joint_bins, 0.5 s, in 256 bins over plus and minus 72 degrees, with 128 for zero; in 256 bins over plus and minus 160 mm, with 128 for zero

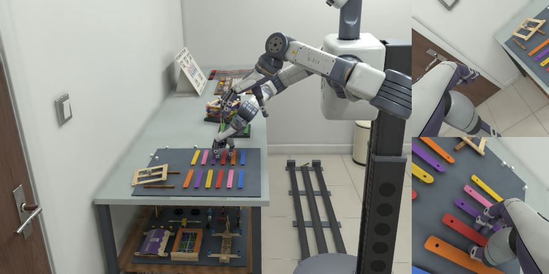R joints 56 31 -86 105 22 -72 76, 522 -59 21, 0 0 -100, 100 10 0, 24, tips 15 28 124, 24 66 126, 6 67 125, -10 40 66, -21 39 60. L joints 67 106 -41 133 94 -73 33, 374 388 368, 0 0 -100, -100 0 0, 96, tips 15 12 123, 21 -106 124, 4 -106 125, -13 -107 122, -28 -104 102. Torso joints 748. Base. Camera 236 1556 761, 20 -91 -37, -98 -20 -6

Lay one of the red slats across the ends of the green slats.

128 128 128 128 128 128 128 2 128 135 129 128 120 128 128 121 127 128 128 128 128 128 128 128 128 128 128 128 128 128 255 128 128 128 128 128 128 128 128 128 128 128 128 128 128 128 128 128 128 128
